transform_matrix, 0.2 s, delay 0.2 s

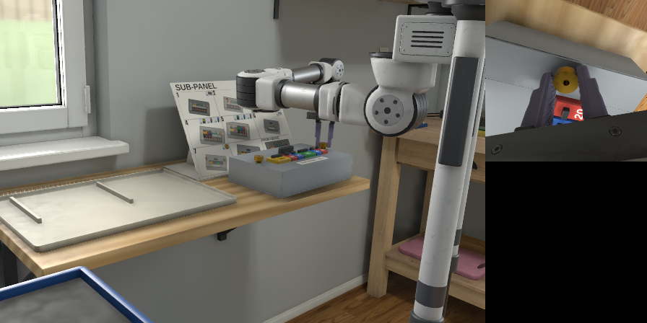R 520 -426 95, 1 1 -100, -98 -19 -1, 25. Base. Camera 58 1036 407, 44 -87 -24, -89 -46 4
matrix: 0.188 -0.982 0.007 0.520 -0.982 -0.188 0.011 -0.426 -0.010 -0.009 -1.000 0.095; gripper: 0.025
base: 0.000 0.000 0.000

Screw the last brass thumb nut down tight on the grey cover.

matrix: -0.683 -0.730 0.006 0.520 -0.730 0.683 0.015 -0.426 -0.015 0.005 -1.000 0.095; gripper: 0.020
